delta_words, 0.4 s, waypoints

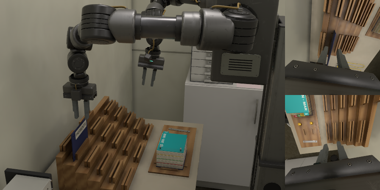R 24 571 1526, -15 99 -5, -99 -15 4, 28. L -222 579 1208, 0 100 0, 98 0 -20, 28. Base. Camera 830, 0 38 92, 100 0 0

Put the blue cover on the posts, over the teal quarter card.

R right 1 L down 31 away 2 tipaway 0 B500500500
